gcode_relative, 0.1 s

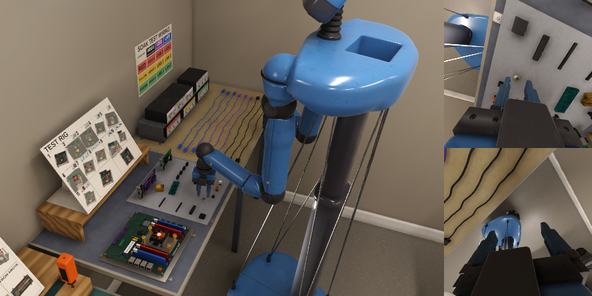R 360 -411 95, 0 0 -100, -29 -96 0, 94. L 369 206 42, 0 0 -100, 91 41 0, 32. Base. Camera -344 1247 1178, 42 -70 -58, -83 -55 5

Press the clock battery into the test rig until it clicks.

G4 P0
